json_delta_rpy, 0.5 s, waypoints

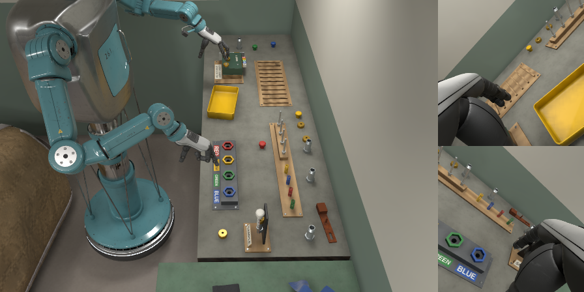R 459 -291 202, -1 0 -100, 100 -4 -1, 72, tips 15 -12 123, 16 105 124, 6 44 74. L 423 353 195, 0 0 -100, -100 0 0, 96, tips 15 12 123, 21 -106 124, 4 -106 125. Base. Camera 632 -1145 1139, -9 70 -71, 99 11 -1

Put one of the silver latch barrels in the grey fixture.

{"right": {"rotation": {"roll": -0.1, "pitch": -0.1, "yaw": -0.1}, "thumb": {"thumb_x": -0.2, "thumb_y": 0.3, "thumb_z": 0.1}, "index": {"index_x": 0.1, "index_y": 0.2, "index_z": 0.4}, "middle": {"middle_x": 0.0, "middle_y": 0.0, "middle_z": -0.1}}, "left": {"position": {"x": 5.7, "y": 27.7, "z": -26.9}, "rotation": {"roll": 0.1, "pitch": -0.2, "yaw": 0.1}}}
